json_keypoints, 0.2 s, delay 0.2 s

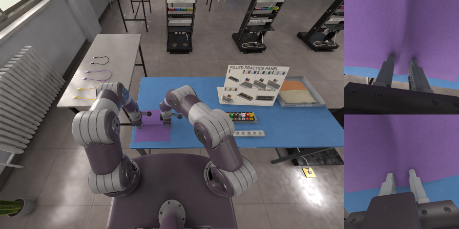R 437 33 14, 0 -1 -100, 100 0 0, 31. L 427 233 13, 0 0 -100, -100 0 0, 31. Base. Camera 9 0 849, 52 0 -85, 0 -100 0
{"right": {"points": [437.1, 33.7, 133.6, 411.4, 32.7, 13.7, 461.9, 32.8, 13.5]}, "left": {"points": [426.5, 233.1, 133.5, 401.5, 233.4, 13.4, 452.4, 233.4, 13.6]}, "base": [0.0, 0.0, 0.000]}

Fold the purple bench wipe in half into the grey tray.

{"right": {"points": [436.2, 33.1, 130.7, 412.8, 32.1, 10.9, 458.3, 32.2, 10.6]}, "left": {"points": [427.5, 233.5, 129.5, 405.0, 233.8, 9.4, 450.9, 233.7, 9.6]}, "base": [0.0, 0.1, 0.000]}
